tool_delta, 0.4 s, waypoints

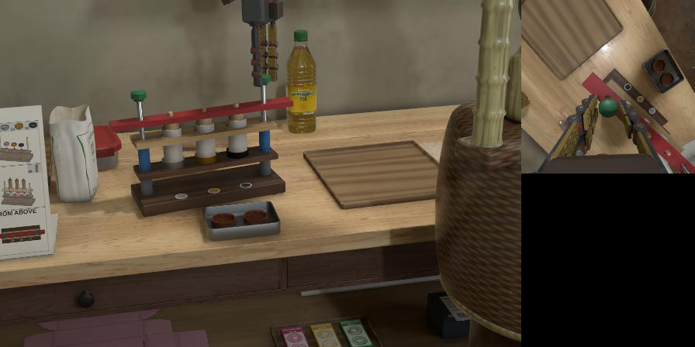R -8 474 1699, 1 100 -1, -40 0 -92, 39. Camera 742, -1 39 92, 100 3 0

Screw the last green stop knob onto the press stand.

R500500500500500458503
